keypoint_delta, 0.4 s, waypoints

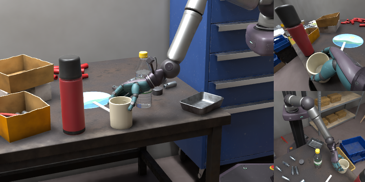R -71 651 1608, -46 64 -61, -80 0 60, 80, tips 16 -1 125, 21 94 126, 4 95 125, -13 92 121, -28 104 103. Camera 737, -1 35 94, 100 1 0

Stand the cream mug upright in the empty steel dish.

R500489501489500508512501490t500525500i499487501m500491500r500495500l500500500
